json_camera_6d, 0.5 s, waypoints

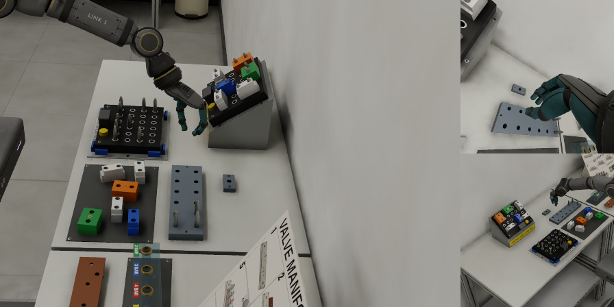R -89 -58 1430, -7 84 54, 92 26 -28, 16, tips 13 24 105, 18 53 105, 3 53 105. Base. Camera 880, 8 -83 -55
{"arm": {"position": [-0.089, -0.058, 1.430], "rotation": [0.376, -0.484, 0.790, 0.924, 0.259, -0.281], "gripper": 0.016, "thumb": [0.013, 0.024, 0.105], "index": [0.018, 0.053, 0.105], "middle": [0.003, 0.053, 0.105]}, "base": [0.000, 0.000, 0.000]}

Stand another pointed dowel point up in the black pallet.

{"arm": {"position": [-0.069, 0.028, 1.331], "rotation": [0.384, -0.483, 0.787, 0.920, 0.271, -0.282], "gripper": 0.016, "thumb": [0.012, 0.024, 0.105], "index": [0.018, 0.053, 0.105], "middle": [0.003, 0.053, 0.106]}, "base": [0.000, 0.000, -0.001]}
